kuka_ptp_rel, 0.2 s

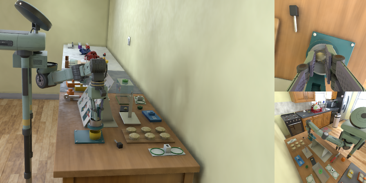R joints 50 110 88 36 82 101 -10, 472 -651 131, 4 -11 -99, -98 -21 -2, 17. Torso joints 603. Base. Camera 243 -2033 669, 28 92 -27, 96 -26 9

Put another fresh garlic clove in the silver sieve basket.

PTP_REL {A1 0.07, A2 -0.04, A3 0.04, A4 -0.18, A5 0.03, A6 0.04, A7 0.15}
GRIP(32.3)
